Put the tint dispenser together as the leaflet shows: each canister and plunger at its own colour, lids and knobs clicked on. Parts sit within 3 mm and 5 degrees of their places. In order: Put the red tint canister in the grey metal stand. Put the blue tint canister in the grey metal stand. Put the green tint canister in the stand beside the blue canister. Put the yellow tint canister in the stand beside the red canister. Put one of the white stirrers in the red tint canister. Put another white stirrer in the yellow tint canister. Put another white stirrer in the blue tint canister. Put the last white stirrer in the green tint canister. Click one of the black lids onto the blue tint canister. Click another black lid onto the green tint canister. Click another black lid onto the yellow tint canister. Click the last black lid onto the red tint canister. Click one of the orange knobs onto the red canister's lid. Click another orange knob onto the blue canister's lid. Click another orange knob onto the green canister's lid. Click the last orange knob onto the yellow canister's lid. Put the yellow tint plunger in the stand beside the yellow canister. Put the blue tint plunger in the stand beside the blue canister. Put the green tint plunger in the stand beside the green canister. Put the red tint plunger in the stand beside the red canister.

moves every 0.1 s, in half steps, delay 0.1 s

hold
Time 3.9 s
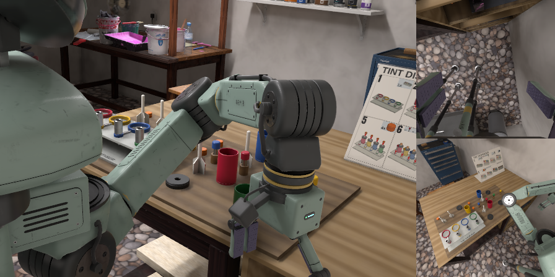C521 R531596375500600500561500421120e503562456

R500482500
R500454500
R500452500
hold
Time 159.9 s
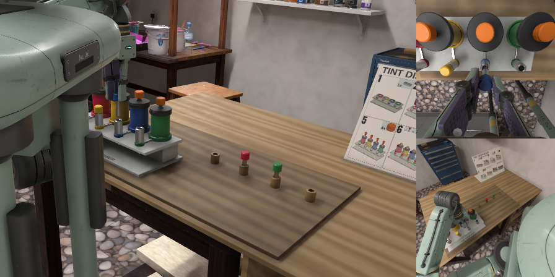C521 R448575518500600500577500437020e367554510

R500518502e489490484
R500520500e489494486
R500528500e488504492
R500536500
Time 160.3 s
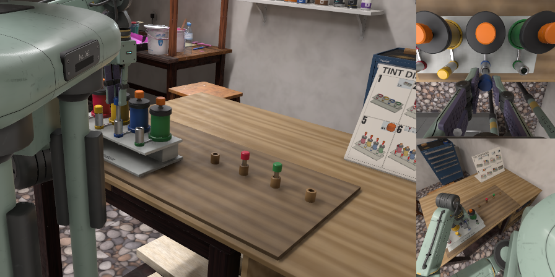C521 R448579519500600500578500437020e365552508

R500538500
R500534500
R500524500
R500516500
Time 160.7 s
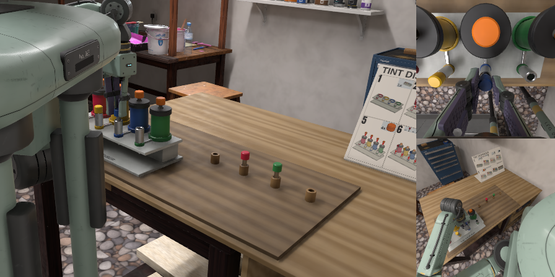C521 R448587519500600500577500437020e363556508

R500508500
hold
hold
R500500500500500500514
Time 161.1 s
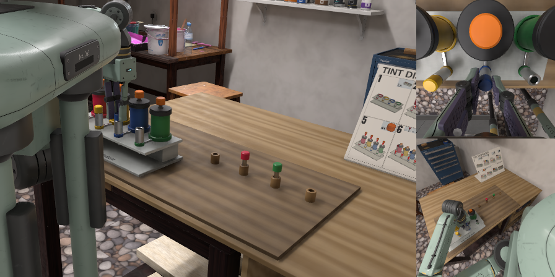C521 R448589519500600500578500437020e363557508

hold
hold
hold
hold
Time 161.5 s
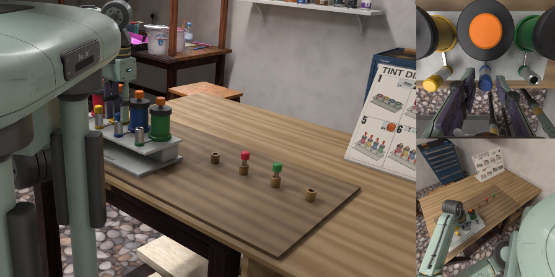C521 R448589519500600500578500437034e363557508

hold
R500490500
R500472500
R506446499
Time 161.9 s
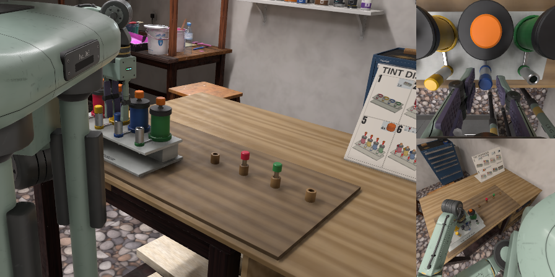C521 R448586519500600500578500437034e363556508

R518422497e528452497
R539418489e547438501
R566430481e565436508
R587450475500500500508e585452528
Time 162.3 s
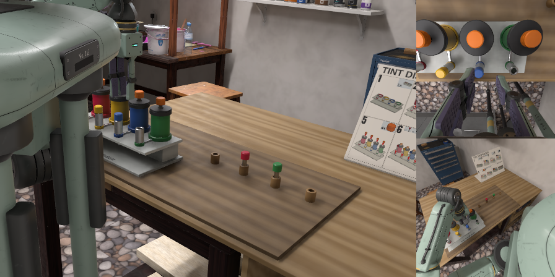C521 R456569516500600500577500437034e373543509

R598474471e597476547
R606490469e609494556
R606502469e606496545
R606512469e610504540
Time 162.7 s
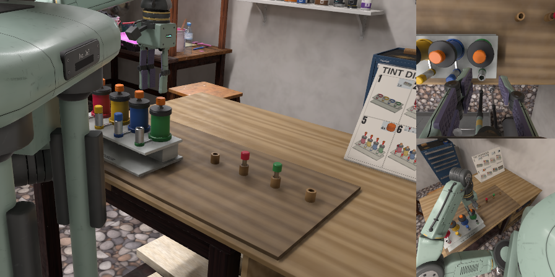C521 R478566510500600500577500437042e396540519

R603520472e604506531
R603524472e610518530
R602528470e606516520
R604534470e600510509
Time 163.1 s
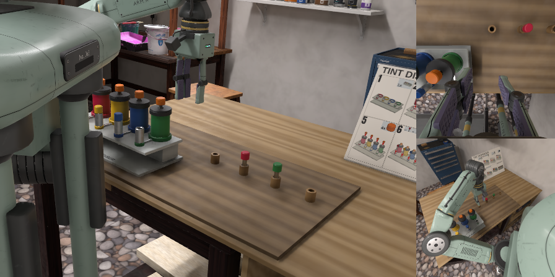C521 R500571503499600500577501437042e419542525

R601536472e603522509
R599538473e603528505
R601542472e597522494
R599544473e588514483
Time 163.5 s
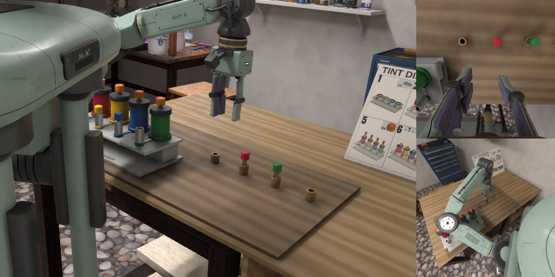C521 R522578497499600500578501437042e442546524

R597548473e586516479
R593552476e581520478
R591554476e579524477
R572550480e560526482
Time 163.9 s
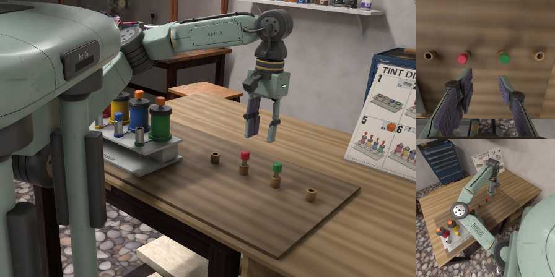C521 R543589491499600500578501437042e460550519

R546544487e539520489
R526532495
R510514500
hold
